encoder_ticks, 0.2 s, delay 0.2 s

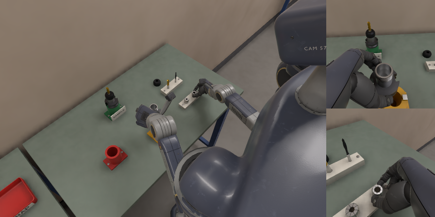R joints 30 -13 -12 96 -8 -35 55, 460 -291 41, 48 30 -83, 53 -85 0, 11, tips 15 27 124, 15 63 125, 6 43 74, -10 40 65, -21 39 60. L joints -7 1 -18 115 -5 -67 54, 449 15 188, 16 -52 -84, -96 -28 0, 56, tips 14 -11 125, 23 -82 125, 6 -81 125, -10 -43 56, -22 -41 51. Torso joints 767. Base. Camera 56 350 962, 40 -40 -82, -72 -69 -1
2390,1901,1907,3139,1961,1653,2671,11,15,27,124,15,63,125,6,43,74,-10,40,65,-21,39,60,1963,2055,1838,3353,1989,1281,2658,56,14,-11,125,23,-82,125,6,-81,125,-10,-43,56,-22,-41,51,767,0,0,2048

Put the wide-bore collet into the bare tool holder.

2387,1899,1907,3188,1965,1607,2666,0,16,43,120,17,50,121,6,44,69,-10,40,61,-20,39,55,1946,2074,1823,3332,2018,1285,2636,41,19,-46,116,23,-64,123,6,-64,121,-10,-43,56,-21,-41,51,768,0,0,2048
